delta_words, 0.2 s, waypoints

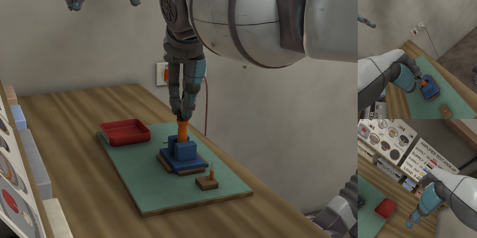R -158 136 1039, 0 100 0, -84 0 -54, 119, tips 21 -14 152, 30 130 154, 6 130 155. L 17 316 852, 0 100 0, 22 0 -97, 11, tips 23 -46 151, 33 -76 154, 9 -79 154. Camera 451, 1 37 93, 100 -2 0

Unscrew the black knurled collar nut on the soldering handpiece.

R right 0 L down 3 near 1 ccw 1 open 1t500501500i500499499m500499500
